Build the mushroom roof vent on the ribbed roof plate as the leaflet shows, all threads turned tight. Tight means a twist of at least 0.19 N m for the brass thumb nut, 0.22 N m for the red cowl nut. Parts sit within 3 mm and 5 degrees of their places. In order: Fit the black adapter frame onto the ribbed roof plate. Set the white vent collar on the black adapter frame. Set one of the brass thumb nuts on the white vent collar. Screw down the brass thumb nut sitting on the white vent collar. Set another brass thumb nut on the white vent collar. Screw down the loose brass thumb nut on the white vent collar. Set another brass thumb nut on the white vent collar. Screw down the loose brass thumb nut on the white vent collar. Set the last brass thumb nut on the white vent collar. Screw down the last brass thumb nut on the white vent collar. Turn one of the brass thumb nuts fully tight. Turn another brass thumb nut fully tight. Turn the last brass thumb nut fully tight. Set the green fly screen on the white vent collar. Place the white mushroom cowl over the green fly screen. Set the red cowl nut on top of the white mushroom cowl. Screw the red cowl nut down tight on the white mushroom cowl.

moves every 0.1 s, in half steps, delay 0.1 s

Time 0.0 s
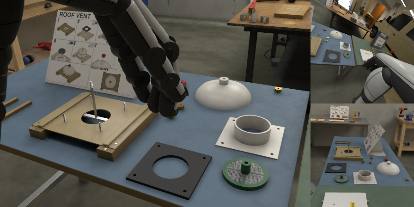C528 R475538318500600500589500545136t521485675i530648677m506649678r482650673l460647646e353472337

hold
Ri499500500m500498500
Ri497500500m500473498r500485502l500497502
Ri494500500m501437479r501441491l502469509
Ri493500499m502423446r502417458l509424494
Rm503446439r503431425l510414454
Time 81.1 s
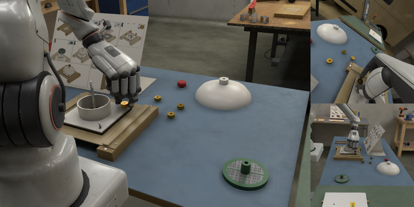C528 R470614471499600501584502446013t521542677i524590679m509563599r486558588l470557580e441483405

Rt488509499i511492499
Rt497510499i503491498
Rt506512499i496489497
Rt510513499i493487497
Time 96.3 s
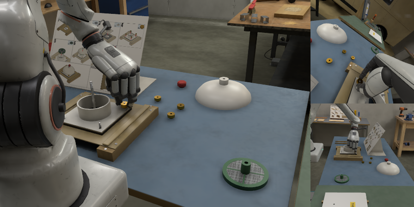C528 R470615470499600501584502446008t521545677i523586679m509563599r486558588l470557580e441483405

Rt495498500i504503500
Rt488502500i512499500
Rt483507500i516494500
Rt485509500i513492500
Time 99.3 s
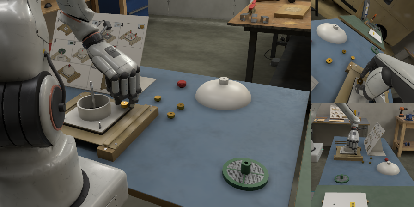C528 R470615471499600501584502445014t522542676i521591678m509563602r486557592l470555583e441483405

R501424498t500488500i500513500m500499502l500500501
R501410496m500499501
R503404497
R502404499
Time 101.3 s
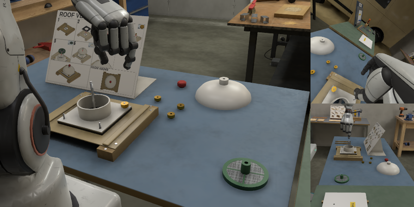C528 R468575451499600501584502445034t522528676i522605678m509562605r486557594l470555585e439475367

B463485501
B477490501
hold
hold
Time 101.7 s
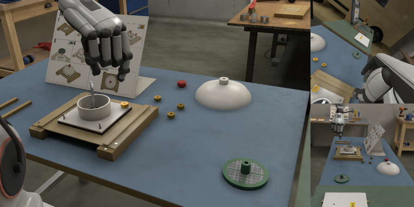C528 R466574433499600502584502446034t522528676i522605678m509562605r486557594l470555585e437475349

R501502504
hold
hold
hold
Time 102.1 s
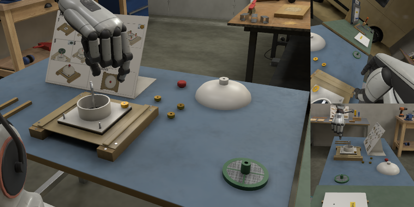C528 R466575434499600501584502446034t522528676i522605678m509562605r486557594l470555585e437475350

hold
hold
R501504498
R501514498e500516500
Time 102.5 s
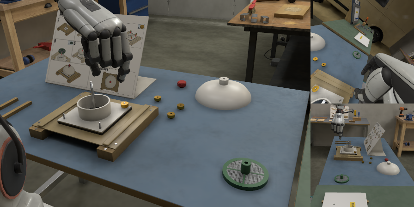C528 R466575434499600501584502446034t522528676i522605678m509562605r486557594l470555585e437475350

R501530498e500534500
R501542498e500544500
R501552498e499544502
R501552496e499542502
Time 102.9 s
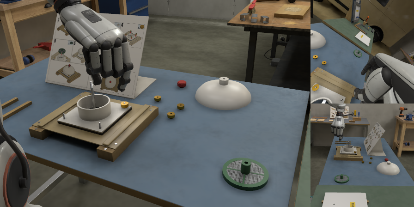C528 R466583434499600501584502446034t522528676i522605678m509562605r486557594l470555585e437481350

R503542497e500540500
R502536499e501540498
R501536498e500540500
R501538498e500540500
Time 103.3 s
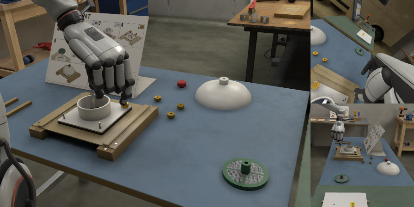C528 R466592434499600501584502446034t522528676i522605678m509562605r486557594l470555585e437490350

R501538498e500540500
R501534498e501540498
R501524498e500540494
R501510498
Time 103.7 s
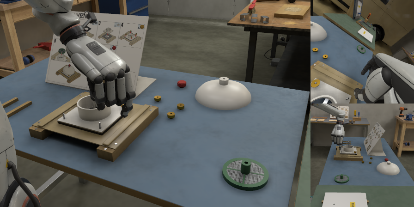C528 R466601434499600501584502446034t522528676i522605678m509562605r486557594l470555585e437501350

hold
hold
hold
hold
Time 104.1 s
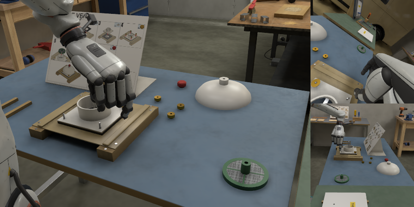C528 R466601434499600501584502446034t522528676i522605678m509562605r486557594l470555585e437502350

R526506518500510500500
R551512541500518500500
R570520560500524500500
R578520564500528500500
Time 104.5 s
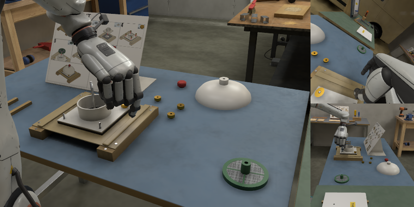C528 R473603440499600501579502439034t522528676i522605678m509562605r486557594l470555585e438504356

R583522567500530500500
R584522570501530498500
R583522567502530499500
R578520564502528499500
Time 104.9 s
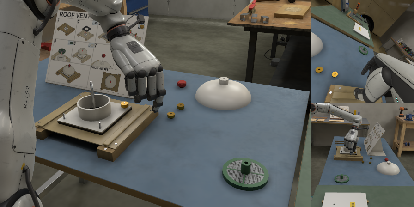C528 R490608456499600500563500422034t522528676i522605678m509562605r486557594l470555585e446516377

R569520557502526499500
R562524553502522499500
R545528538502516499500
R527532522502510499500
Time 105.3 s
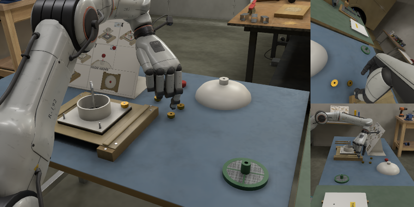C528 R504613468499600500547500412034t522528676i522605678m509562605r486557594l470555585e456535394

R512522510502504499500
R503508503
hold
hold
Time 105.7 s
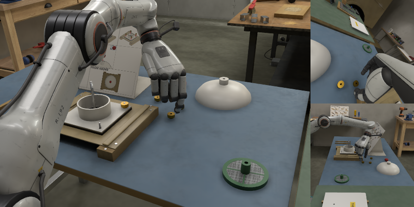C528 R506617470499600500544501410034t522528676i522605678m509562605r486557594l470555585e459543399

hold
hold
R501518498t500504500i500498500
R501538498t500505500i500493500
R501542498t500505500i500491500
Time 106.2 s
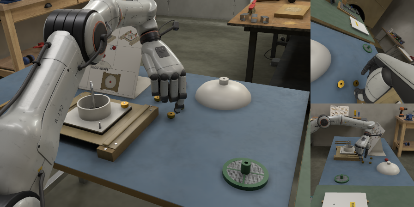C528 R506618470500600501545501410034t522529676i522605678m509562605r486557594l470555585e459543399

R501530498t500504500i500497500
R499516496t500503500i500497500
Rt499503500i499498500
Rt500501500i500497500r500500499l500500499
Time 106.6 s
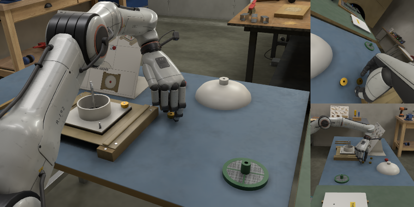C528 R506626470500600500545501410025t522535676i522599678m509562605r486557594l470555585e459544399

Ri499500500r499500500l501500500
Rt500504500i500496500
R501498498
Rt500504500
Rt500504500i500496500
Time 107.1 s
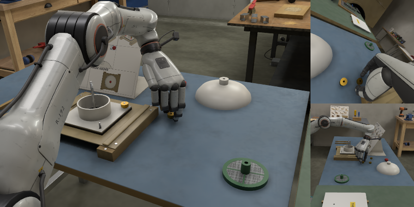C528 R506626470500600501545501411019t521539676i522595678m509562605r485557594l470555585e459544399

Ri500496500
Rt500503500i500496500
Rt500503500i500496500
Rt500503500i500496500
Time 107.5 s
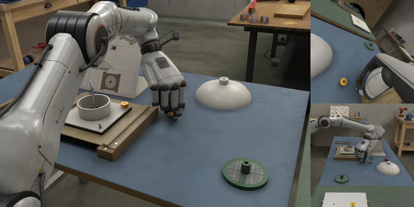C528 R506626470500600501545501411013t522542676i522591678m509562605r485557594l470555585e459544399

Rt500503500i500495500
Rt500504500i500495500
Rt499500500i500499500
Rt500505498i500495498m500500499r500500498l500500499
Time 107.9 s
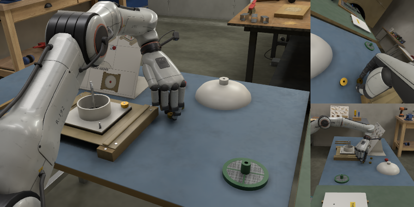C528 R506626470500600501545501411008t522545677i522587679m509562605r485557594l470555585e459544399

Rt500509497i501491497m500500495r500500496l500500496
Rt501512496i501489496l501500496
Rm500500495r500500496l501501496
Rt501512497i502489497m500500496r500500496l501501496
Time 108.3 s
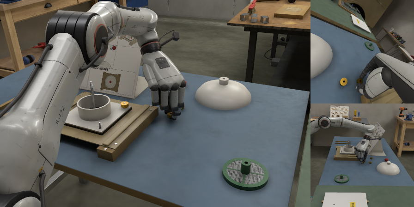C528 R506626470500600501545501411007t522546676i522586678m509562601r486557590l470556581e459544399

Rm500500496r500501496
Rm500500496r500501496l500501497
R499494498t501511497m500500496r500501496l500501497
R494468492m500500496r500501496l500501497
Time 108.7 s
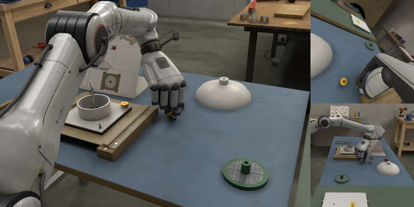C528 R506626470500600501545501411006t522546676i523586678m509563597r486557586l470557577e459544399

R485438485500498500500m500500496r500501496l500501497
R468420474501494498500m500500496r500501497
R450420463500492500500m500501496r500502498l500501498
R440422454500492500500
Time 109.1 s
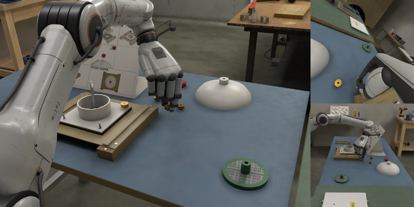C528 R503615468500600501546501411007t522546676i523586678m509563592r486558581l469558573e456536395

R439424451498492499500
R437428451498490499500r499502499
R435430452498490501500
R426438454498492501500
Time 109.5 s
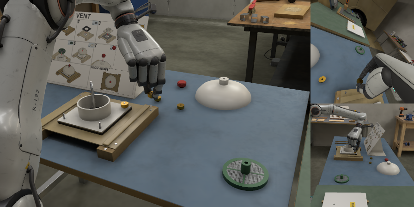C528 R490599458500600502553502415007t522546676i523586678m509564589r486560580l469559572e448520382

R416452459498492501500
R407470469498492499500
R398486477498492499500
R396502487498490501500
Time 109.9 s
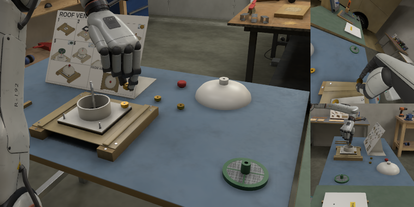C528 R472589450501600502558502419007t522546676i523586678m509564589r485561579l469559572e441511370

R395514497498490501500
R400526509498492501500
R405536519499492502500
R407540526499490502500
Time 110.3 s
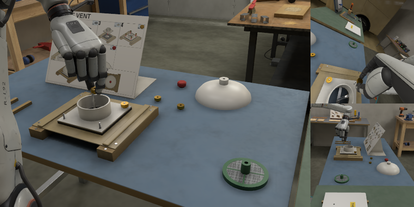C528 R450592449501600501564500423007t522546676i523586678m509564589r485561579l469559572e433510369

R411542529499490502500
R422544526501492502500
R436544521501494502500
R461540512501496502500
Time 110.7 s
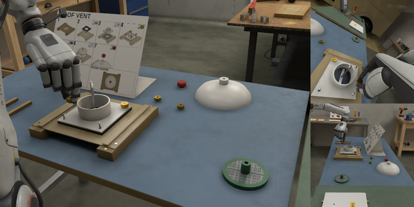C528 R429602455501600500569499428007t522546676i523586678m509564589r485561579l469559572e424517378

R482534505
R496520501503498503500
hold
hold
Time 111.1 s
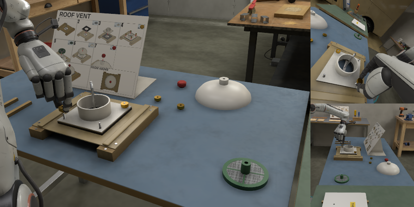C528 R425609457501600501570500429007t522546676i523586678m509564589r485561579l469559572e423519380

hold
hold
R501500496499500502500
R501502496
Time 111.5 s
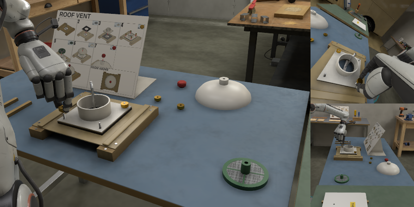C528 R425608457500600502571501429007t522546676i523586678m509564589r485561579l469559572e423518379

R501504496
R501504498
R501506498
R501506498
